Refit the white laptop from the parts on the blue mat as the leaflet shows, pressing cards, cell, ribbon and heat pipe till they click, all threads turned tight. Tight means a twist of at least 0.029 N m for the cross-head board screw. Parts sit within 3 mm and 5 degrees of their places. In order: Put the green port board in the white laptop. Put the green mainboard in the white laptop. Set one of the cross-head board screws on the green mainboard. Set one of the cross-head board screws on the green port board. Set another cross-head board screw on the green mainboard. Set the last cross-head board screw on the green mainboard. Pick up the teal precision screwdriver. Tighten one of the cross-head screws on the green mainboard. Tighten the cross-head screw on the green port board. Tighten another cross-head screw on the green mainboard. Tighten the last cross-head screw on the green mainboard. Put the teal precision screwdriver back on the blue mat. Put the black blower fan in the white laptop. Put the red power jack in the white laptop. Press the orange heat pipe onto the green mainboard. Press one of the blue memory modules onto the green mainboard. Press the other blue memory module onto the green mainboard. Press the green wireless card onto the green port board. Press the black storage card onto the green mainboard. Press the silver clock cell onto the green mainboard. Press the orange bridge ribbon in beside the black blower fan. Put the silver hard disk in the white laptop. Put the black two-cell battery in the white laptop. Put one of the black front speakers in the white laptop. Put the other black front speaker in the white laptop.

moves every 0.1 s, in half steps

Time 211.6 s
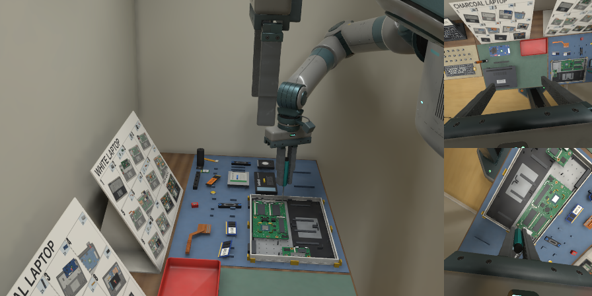C523 R551663574500600500404500472019e600567638 L518558429500600500500500600128e547503350

R501504498500572500500
hold
hold
hold
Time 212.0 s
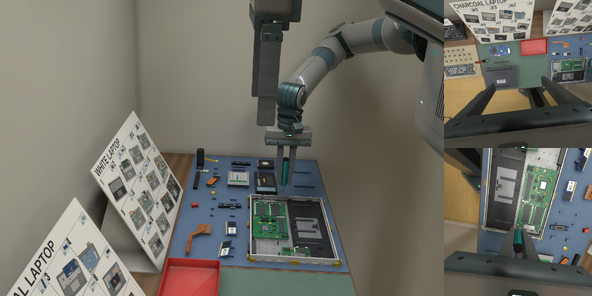C523 R551663574500600500400500502019e600568638 L518558428500600500500500600128e547503350

hold
R501502498500488500500
R501500498500476500500e490494500
R501494498499476502500
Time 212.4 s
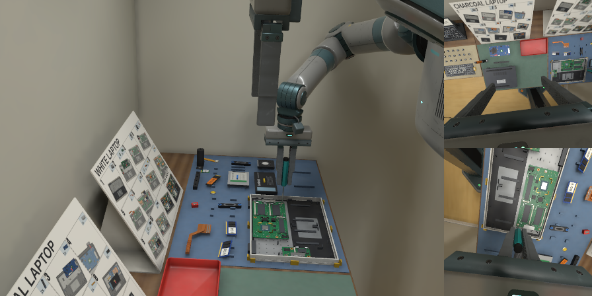C523 R551663574500600500400500497019e600568638 L518558429500600500500500600128e547503350

R501488498
R504470498
R500448500502498501500
R492418509502492501500
